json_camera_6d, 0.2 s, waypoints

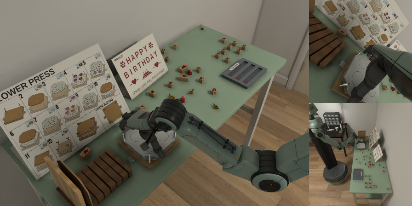R -43 135 992, 7 66 75, -72 -48 50, 115, tips 20 -38 131, 28 147 134, 5 146 136, -16 144 134. Base. Camera 823, -1 -72 -69
{"arm": {"position": [-0.043, 0.135, 0.992], "rotation": [-0.685, 0.577, -0.445, -0.725, -0.478, 0.496], "gripper": 0.115, "thumb": [0.020, -0.038, 0.131], "index": [0.028, 0.147, 0.134], "middle": [0.005, 0.146, 0.136], "ring": [-0.016, 0.144, 0.134]}, "base": [0.000, 0.000, 0.000]}

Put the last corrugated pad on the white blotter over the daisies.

{"arm": {"position": [-0.043, 0.135, 0.991], "rotation": [-0.685, 0.571, -0.452, -0.725, -0.477, 0.497], "gripper": 0.115, "thumb": [0.020, -0.037, 0.133], "index": [0.028, 0.149, 0.132], "middle": [0.005, 0.148, 0.134], "ring": [-0.017, 0.150, 0.129]}, "base": [0.000, 0.000, 0.000]}
